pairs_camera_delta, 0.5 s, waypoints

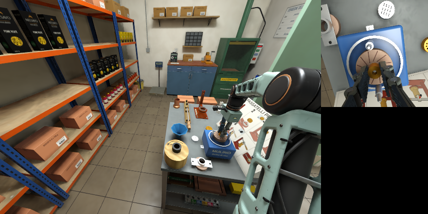R 385 159 673, -1 84 55, 6 -54 84, 23. Base. Head 12 33. Camera 1467, 0 -84 -55

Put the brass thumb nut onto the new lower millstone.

position x=+0 y=+1 z=+0 rotation rx=-0.4 ry=+51.9 rz=+33.1 grip=-22
